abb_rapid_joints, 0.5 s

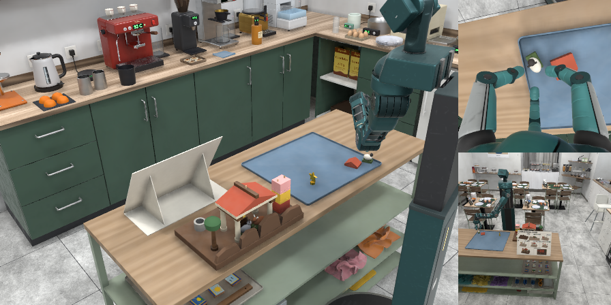R joints 57 35 75 -41 -102 -107, 289 -447 87, 0 0 -100, 79 62 0, 42, tips 0 -29 152, 26 15 152, -25 14 152. Torso joints 705. Base. Camera -361 1381 1111, 55 -68 -49, -79 -61 -4
MoveAbsJ [56.8,35.1,75.3,-40.9,-102.4,-107.1], vmax, fine, tool0;
g_MoveTo 41.9;
Set_thumb [0.0,-29.3,152.3];
Set_index [25.6,14.8,152.5];
Set_middle [-25.0,14.5,152.0];
Set_torso [704.6];
Set_base [0.0,0.0,0.0];

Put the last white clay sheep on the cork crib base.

MoveAbsJ [57.0,34.7,74.6,-40.9,-101.5,-105.9], vmax, fine, tool0;
g_MoveTo 39.9;
Set_thumb [0.0,-27.3,151.8];
Set_index [22.6,12.8,151.5];
Set_middle [-23.2,13.3,151.4];
